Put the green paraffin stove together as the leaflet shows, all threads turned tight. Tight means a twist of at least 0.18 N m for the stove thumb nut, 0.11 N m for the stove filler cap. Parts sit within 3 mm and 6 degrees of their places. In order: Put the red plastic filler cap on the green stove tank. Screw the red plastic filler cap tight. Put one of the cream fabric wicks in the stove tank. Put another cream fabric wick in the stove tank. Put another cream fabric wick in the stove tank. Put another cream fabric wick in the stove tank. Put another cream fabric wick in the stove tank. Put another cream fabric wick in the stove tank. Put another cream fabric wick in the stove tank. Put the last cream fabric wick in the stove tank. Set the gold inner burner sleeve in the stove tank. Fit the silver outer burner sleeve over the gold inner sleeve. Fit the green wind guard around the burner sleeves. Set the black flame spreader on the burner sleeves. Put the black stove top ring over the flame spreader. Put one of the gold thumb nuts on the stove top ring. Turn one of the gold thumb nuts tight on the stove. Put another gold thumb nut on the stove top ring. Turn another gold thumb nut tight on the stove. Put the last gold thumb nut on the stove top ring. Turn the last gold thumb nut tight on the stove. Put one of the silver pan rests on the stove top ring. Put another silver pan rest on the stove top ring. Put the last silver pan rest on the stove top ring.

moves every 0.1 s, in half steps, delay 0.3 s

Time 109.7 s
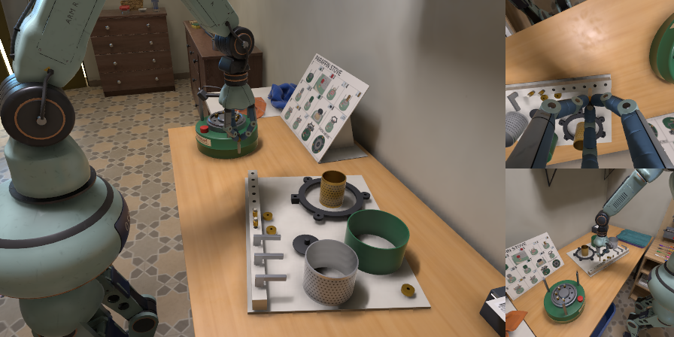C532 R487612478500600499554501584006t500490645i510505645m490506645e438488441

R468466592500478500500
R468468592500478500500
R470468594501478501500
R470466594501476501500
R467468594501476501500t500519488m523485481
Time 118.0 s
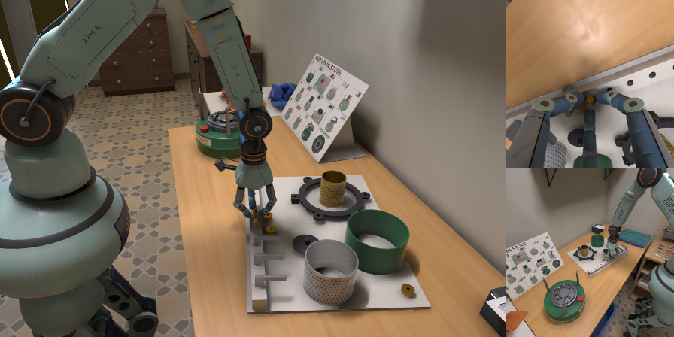C532 R500646431500600500578500563023t500481646i517510646m483510647e464504426

hold
Rt500505500i496498500m505497500
Rt500505500i496498500m505497500
Ri496498500
Rt500507496i491494495m510494494
Rt500515491i481489487m520488485
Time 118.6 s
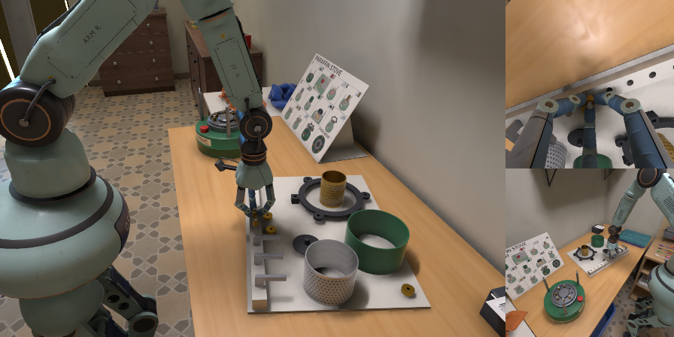C532 R499646431500600500578500563013t500486647i513508646m488507647e464504426

Rt500516490i479488485m522487484
Rt500511494i485492491m516491490
Rt500512493i484491489m516491489
Rt500513493i483491489m517491489
hold
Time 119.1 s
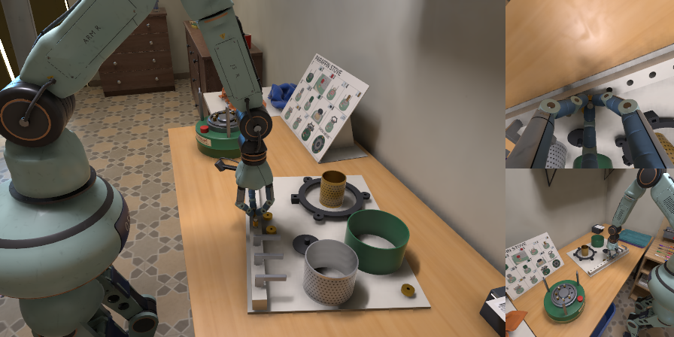C532 R500646431500600500578500563007t500489645i511506646m491505646e464504426

Ri483490489m518490488
hold
R500490500
R500470500
R499448501
R499432501
R497418506500498500500
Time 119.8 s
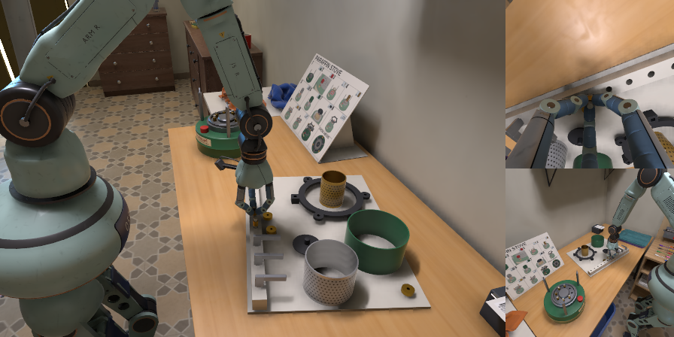C532 R500643431500600500578500563007t500489645i511506646m491505646e462502425

R494404517500494500500t500514492i481490487m519490487
R489402534500488500500
R483414554501484501500t500516491i479488485m521488485
R481428574500478503500t500519489i477486483m524487482
R477446586499474501500t500520488i475486481m525486480
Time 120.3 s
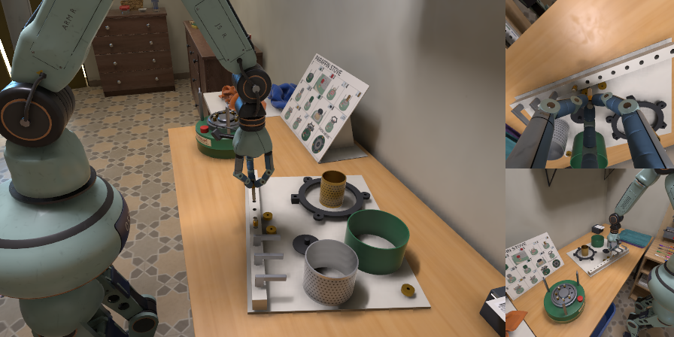C532 R498620436501600500575499567007t500489645i510506645m491505646e446488424

R472462596500470500500
R471472603501468501500t500519488m525486481
R473476602501470501500
R471478603501468501500
R470478602501468501500
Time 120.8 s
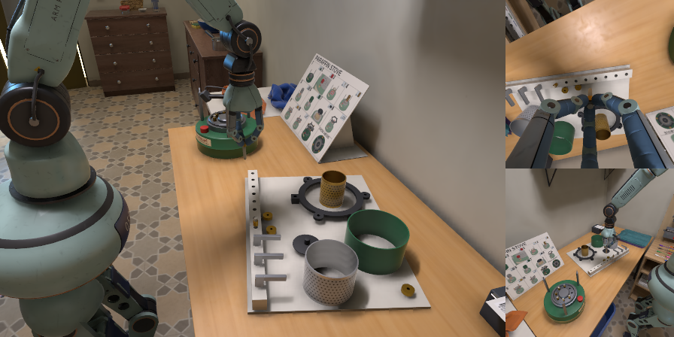C532 R492606460500600499555500583006t500489645i510506645m491505646e435483431

R471476603500468500500
R473476602500468500500t500520488i475485480m526486480
R471476601501468501500
R471476601503470500500
R470478602503470500500
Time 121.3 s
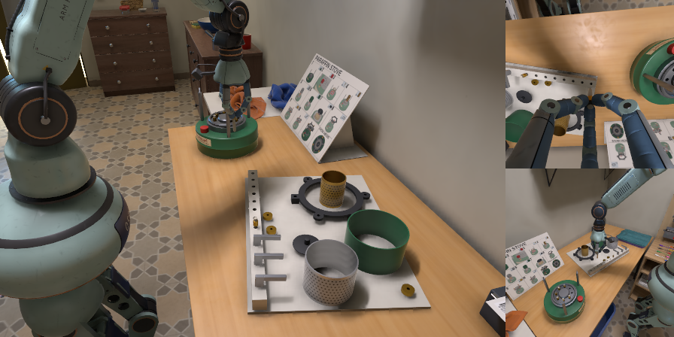C532 R484599488500600499528501596006t500489645i510506645m491505646e433485441

R471478603501468501500t500517490i477487483m523487483
R473478602501468501500t500518489i476486482m524487482
R471486603501468501500t500513493i482489488m518490488
R470500602500468500500
R472526596500470500500t500516491i479488485m521489485
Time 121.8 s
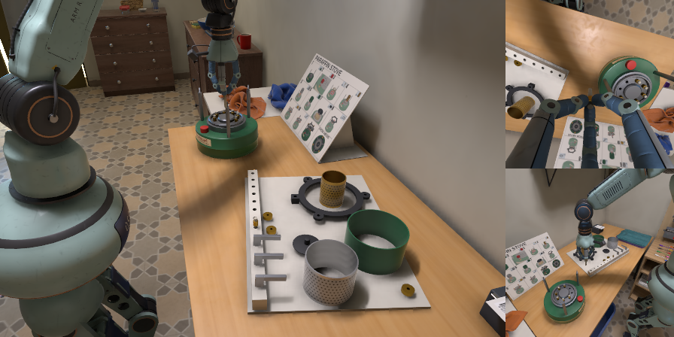C532 R477593516500600499498501600006t500489645i510506645m491505646e432490454

R478554582503476500500t500515492i480489487m520490487
R484578560503482500500t500516491i479488486m521489486
R490588535503490500500t500518489i477487483m523488483
R496582516501494499500t500519488i475485481m525486481
R500562506
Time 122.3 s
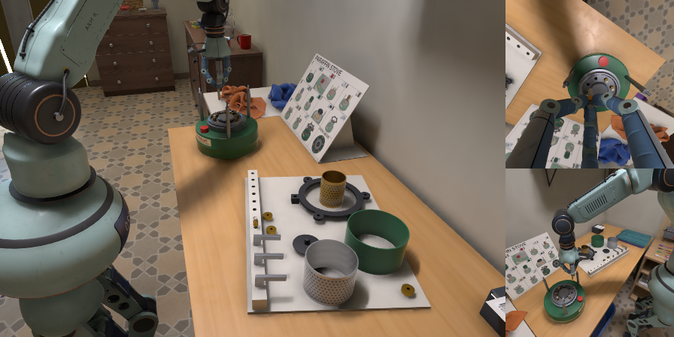C532 R471600539500600499475501597007t500489645i511506645m491505646e433500468

R500538500t500516490i478487484m522488484
R500516497t500513493i482490488m518491489
hold
R500500500m518490488
Ri482489488
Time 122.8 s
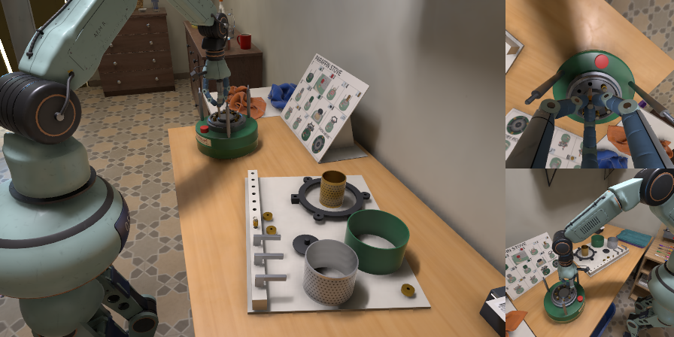C532 R470617542501600499471501596006t500489645i511506645m491505646e435510476

R501510501499500501500
R500526503494500503500
R500542503493500501500
R500546503
R500544500t500513493m518491489
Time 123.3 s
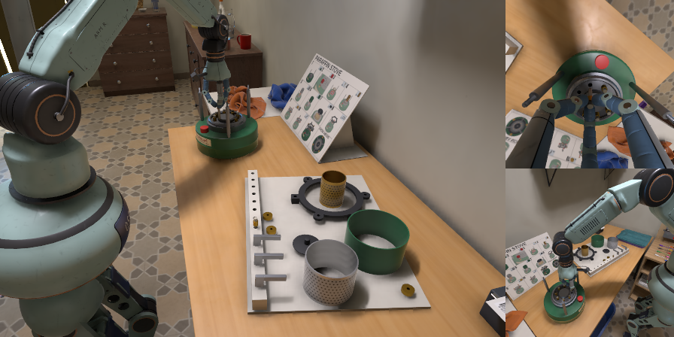C532 R470618542500600499471501596007t500489645i511506646m490505646e435510476

R500540500
R500528500
R500512500
hold
hold
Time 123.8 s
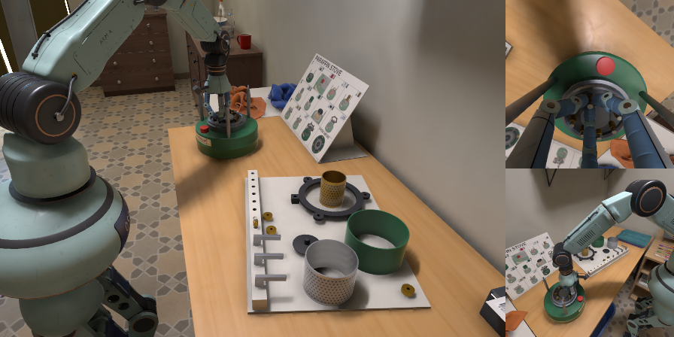C532 R470631542499600496471504596007t500489645i511506646m490505646e437518481

Rt500510495i487492492m513493492
R500500500t500503499i495497498m505498498
Rt500499500i501501500m499501500
Rt500497500i502502500m497502500
Rt500495500i504502500m496503500
Rt500494500i505503500m493504500
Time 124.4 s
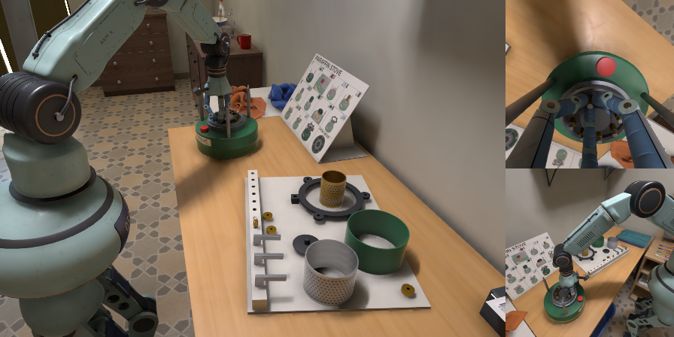C532 R470631542500600496471504596009t500488646i512507646m490506646e437518481

Rm493504500
Ri502501500m492505501
hold
Rm494504502
R501498501m494504503
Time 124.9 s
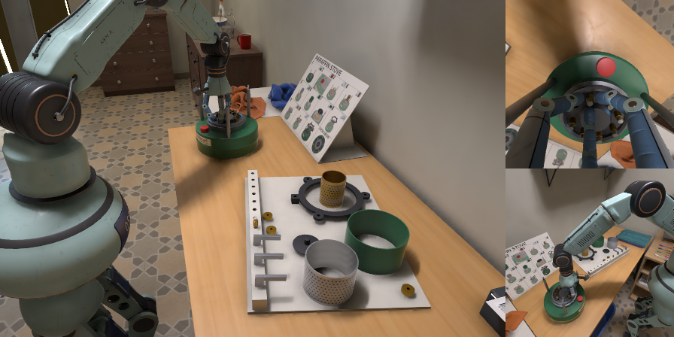C532 R470631542500600496471503596021t500481646i517510646m485508645e437518481

R501480501
R500456500m496503503
R499426496m502499500
R501408490499502501500m504498499
R507402476499506501500m504497499
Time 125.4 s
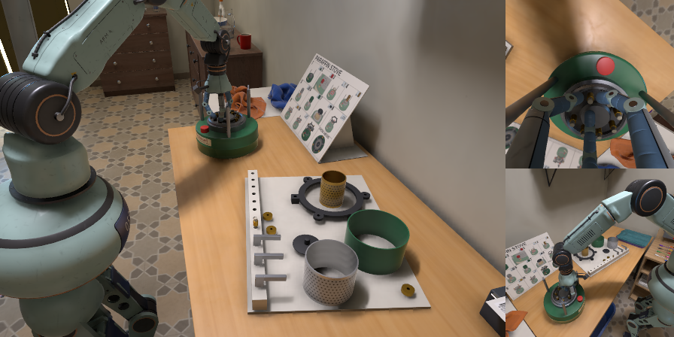C532 R470626542500600496471503596026t500481646i517510646m479512648e437516480

R512410459500512500500
R519432432500518500500
R525458409500522500500
R527488401500524500500
R529510399500526500500
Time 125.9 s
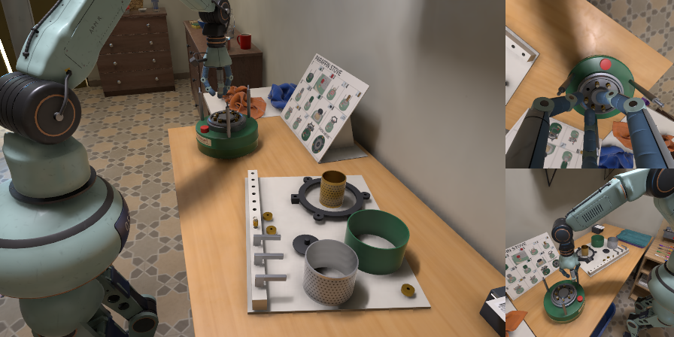C532 R473602533499600497480503598023t500481646i517510646m483510647e434501467

R529526399500526500500
R527532401499526499500
R526532402499524499500
R527532401500524500500
R527532401500526500500
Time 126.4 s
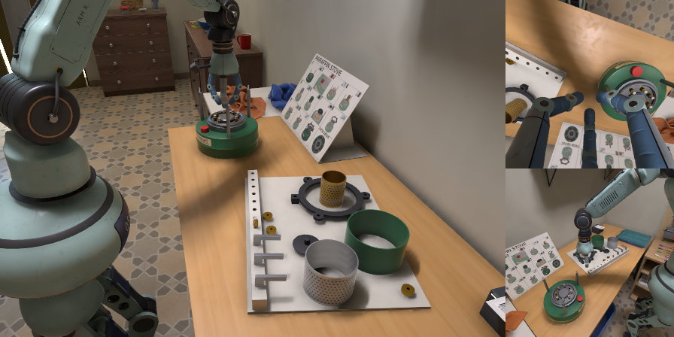C532 R480605505499600498504502600023t500481646i517510646m483510647e435491452

R529532399499526499500
R527532401499524499500
R527534401499524499500
R527534398501526499500
R527532401501526499500
